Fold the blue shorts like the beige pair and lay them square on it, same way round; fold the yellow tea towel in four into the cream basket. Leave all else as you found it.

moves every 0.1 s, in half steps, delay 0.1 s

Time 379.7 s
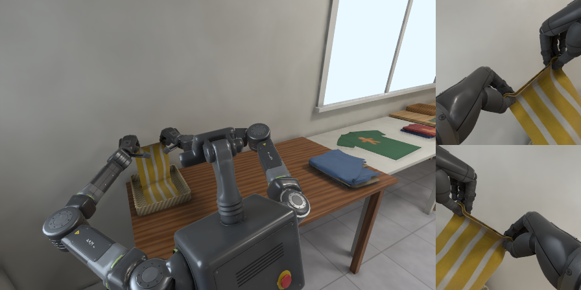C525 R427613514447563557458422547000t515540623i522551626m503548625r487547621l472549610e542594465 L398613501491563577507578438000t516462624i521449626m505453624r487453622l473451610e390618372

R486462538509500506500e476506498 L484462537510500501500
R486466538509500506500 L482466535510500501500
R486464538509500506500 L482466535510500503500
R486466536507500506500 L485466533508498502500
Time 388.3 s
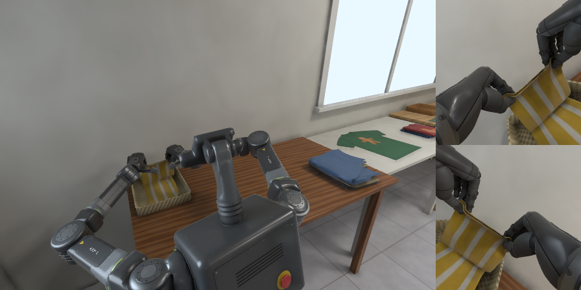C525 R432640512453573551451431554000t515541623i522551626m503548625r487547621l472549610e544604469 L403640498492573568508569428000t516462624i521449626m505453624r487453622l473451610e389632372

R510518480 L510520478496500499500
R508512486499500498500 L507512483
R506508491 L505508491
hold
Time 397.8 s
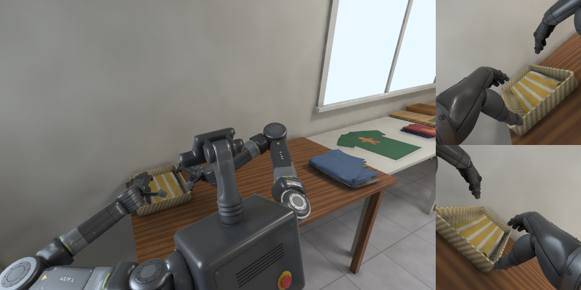C525 R459642466462583541444444561090t515495625i521600626m504599625r488600622l472600605e559595466 L422642449494583556509556418090t515506625i521401626m504401626r487400622l472401605e379631341

R531480479502500501500e521486491 L507480467
R531480479 L509480467502500501500
R529480477501500502500 L509480467
R529480479 L508480469502500501500
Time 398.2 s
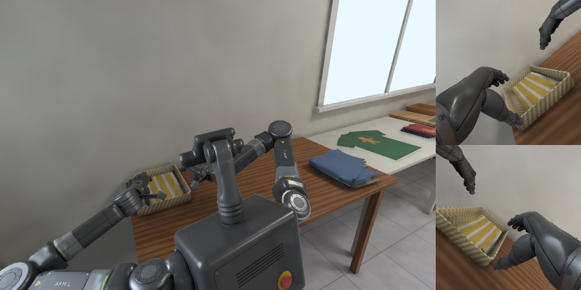C525 R464639462461582542445443560090t515495625i521600626m504599625r488600622l472600605e563592465 L424639442493582557509557419090t515506625i521401626m504401626r487400622l472400605e378629336

R529482479 L508480469
R526482480502500501500 L508482471502500501500
R523484484 L507484473
R518486488 L506488479
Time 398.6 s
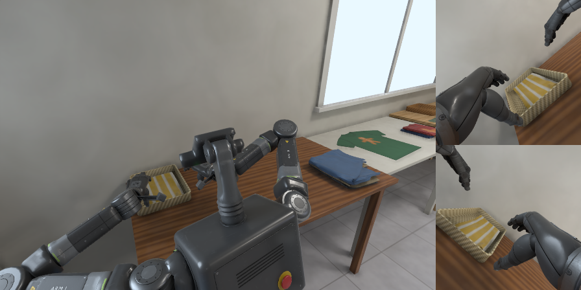C525 R469635458460581543446441560090t515495625i521600626m504599625r488600622l472600605e567591463 L425635437493581558509558419090t515506625i521401626m504401626r487400622l472400605e378628332

R513490491 L504490486
L502494492
hold
hold
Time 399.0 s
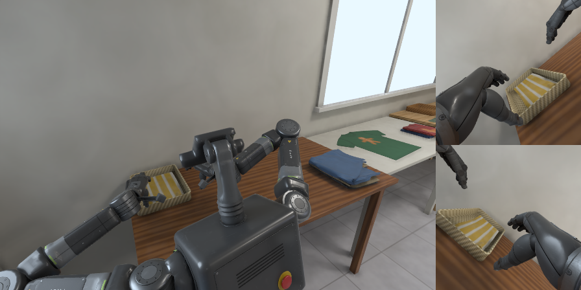C525 R471634457460581543445441560090t515495625i521600626m504599625r488600622l472600605e569590463 L425634434493581558509558419090t515506625i521401626m504401626r487400622l472400605e378627330

hold
hold
hold
hold
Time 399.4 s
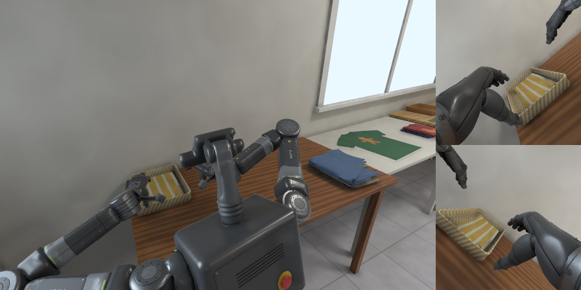C525 R471634457460581543445441560090t515495625i521600626m504599625r488600622l472600605e569590463 L425634434493581558509558419090t515506625i521401626m504401626r487400622l472400605e378627330

hold
hold
hold
hold
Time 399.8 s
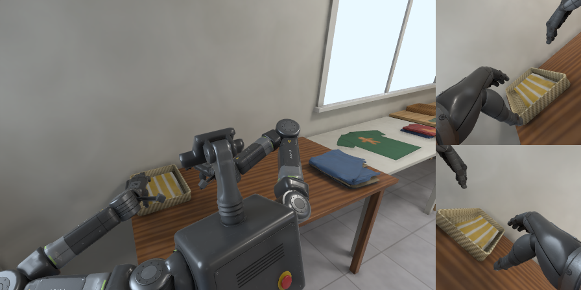C525 R471634457460581543445441560090t515495625i521600626m504599625r488600622l472600605e569590463 L425634434493581558509558419090t515506625i521401626m504401626r487400622l472400605e378627330

done
